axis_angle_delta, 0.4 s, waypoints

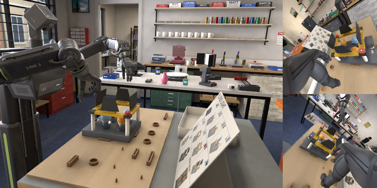R 484 -262 250, 0 0 -100, 25 97 0, 41, tips 12 3 98, 12 76 98, 5 36 62, -8 34 55, -18 33 50. L 494 161 251, 1 -1 -100, -66 75 -1, 60, tips 13 -3 105, 20 -76 106, 6 -76 106, -8 -34 55, -18 -32 50. Base. Camera 859 -964 476, -23 94 -26, 97 25 3

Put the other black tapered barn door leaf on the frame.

right position: 0.0 0.0 0.0; rotation: -0.24 -0.54 -0.81 0.6; gripper: 4.1; thumb: 0.1 0.0 0.0; index: 0.0 0.0 0.0; middle: 0.0 0.0 -0.1; ring: 0.0 0.1 -0.1; little: 0.1 0.1 -0.1
left position: -0.1 3.7 -0.2; rotation: 0.12 0.04 0.99 5.5; thumb: 0.0 0.0 0.0; index: 0.0 0.0 0.0; middle: 0.0 0.0 0.0; ring: 0.0 0.0 -0.1; little: 0.0 0.0 -0.2
base: 0.0 0.0 -0.1
